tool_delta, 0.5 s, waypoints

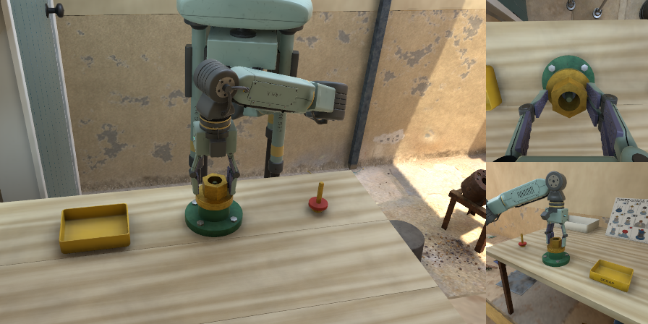R -31 633 899, 0 100 0, 98 0 22, 65. Camera 728, 3 54 84, 100 -5 0

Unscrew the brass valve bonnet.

R500501502500500500460
